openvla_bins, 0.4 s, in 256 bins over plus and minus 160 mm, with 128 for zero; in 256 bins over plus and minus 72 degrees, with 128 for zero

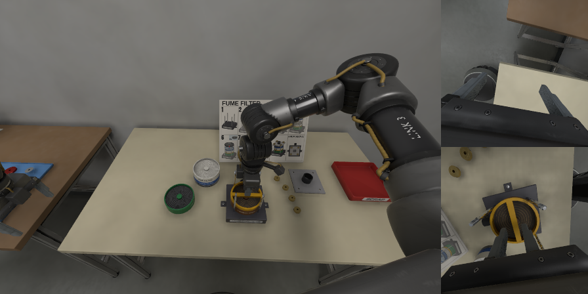R 97 149 634, 0 72 69, -4 69 -72, 30. L -563 195 528, 0 72 70, 5 -69 72, 110. Base. Camera 1519, 0 -72 -70

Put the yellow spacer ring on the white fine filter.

128 132 132 128 128 128 70 128 128 128 128 128 128 255 128 128 128
